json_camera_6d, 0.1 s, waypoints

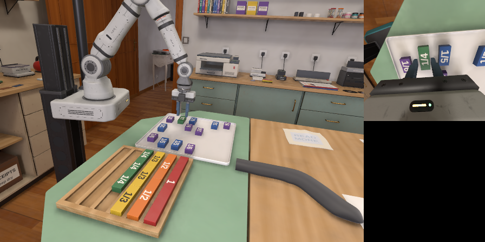R 3 -36 1132, -6 93 37, 96 15 -23, 34. Base. Camera 1295, 6 -93 -37
{"arm": {"position": [0.003, -0.036, 1.132], "rotation": [0.266, -0.344, 0.901, 0.962, 0.155, -0.225], "gripper": 0.034}, "base": [0.000, 0.000, 0.000]}

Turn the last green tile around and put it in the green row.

{"arm": {"position": [0.002, -0.020, 1.139], "rotation": [0.266, -0.344, 0.900, 0.962, 0.155, -0.225], "gripper": 0.042}, "base": [0.000, 0.000, 0.001]}
